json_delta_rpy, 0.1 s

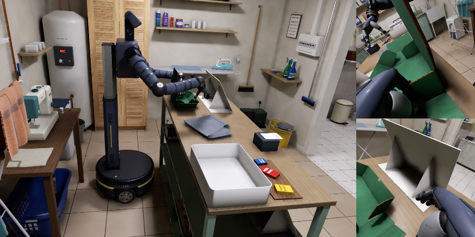R 574 -249 136, -15 38 -91, 88 47 5, 96, tips 15 -12 123, 21 104 125, 4 107 125, -12 107 121, -28 104 102. L 473 109 17, -20 -22 -95, -2 97 -22, 0, tips 17 -42 123, 20 -53 126, 4 -55 124, -12 -43 119, -27 -49 110. Base. Camera 2 -2078 769, 20 90 -40, 98 -19 7

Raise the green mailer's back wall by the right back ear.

{}
